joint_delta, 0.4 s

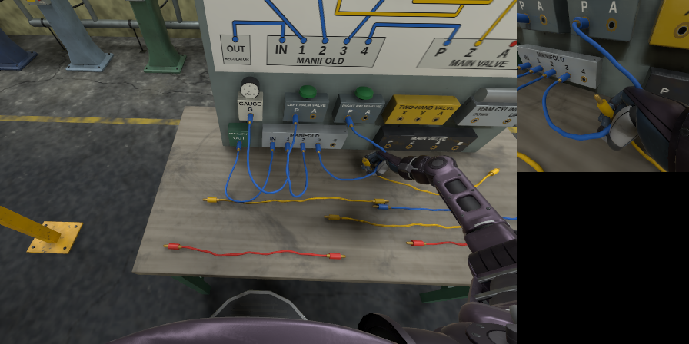R joints 29 50 -34 59 107 -46 -20, 535 -315 857, -1 59 -81, 100 3 1, 0, tips 13 38 84, 16 42 92, 6 38 52, -8 36 47, -18 35 42. Torso joints 737. Base. Head 2 56. Camera 121 2 1446, 56 2 -83, 3 -100 0

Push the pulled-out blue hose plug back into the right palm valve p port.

R520482523410520467426500t505515494i506478477m500499501r500500500l501499501 B500500500
